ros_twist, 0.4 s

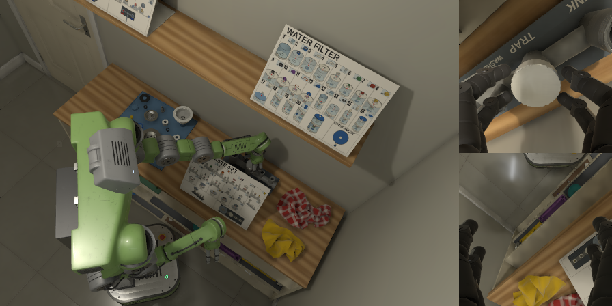R 362 -141 220, 0 0 -100, 0 100 0, 126, tips 18 -74 147, 18 74 147, -18 74 147, -18 -74 147. L 678 268 98, 0 0 -100, -17 99 0, 57, tips 19 37 147, 18 -36 147, -18 -37 147, -18 36 147. Base. Camera 199 -472 1775, 19 43 -88, 97 -20 12

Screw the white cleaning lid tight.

right_twist: {linear: {x: 0.000, y: 0.000, z: 0.000}, angular: {x: 0.00, y: 0.00, z: 0.00}}
right_gripper: {position: 0.126}
right_thumb: {thumb_x: 0.000, thumb_y: 0.000, thumb_z: 0.000}
right_index: {index_x: 0.000, index_y: 0.000, index_z: 0.000}
right_middle: {middle_x: 0.000, middle_y: 0.000, middle_z: 0.000}
right_ring: {ring_x: 0.000, ring_y: 0.000, ring_z: 0.000}
left_twist: {linear: {x: 0.000, y: 0.000, z: 0.000}, angular: {x: 0.00, y: -0.02, z: 1.93}}
left_gripper: {position: 0.057}
left_thumb: {thumb_x: 0.000, thumb_y: 0.000, thumb_z: 0.000}
left_index: {index_x: 0.000, index_y: 0.000, index_z: 0.000}
left_middle: {middle_x: 0.000, middle_y: 0.000, middle_z: 0.000}
left_ring: {ring_x: 0.000, ring_y: 0.000, ring_z: 0.000}
cmd_vel: {linear: {x: 0.000, y: 0.000}, angular: {z: 0.000}}
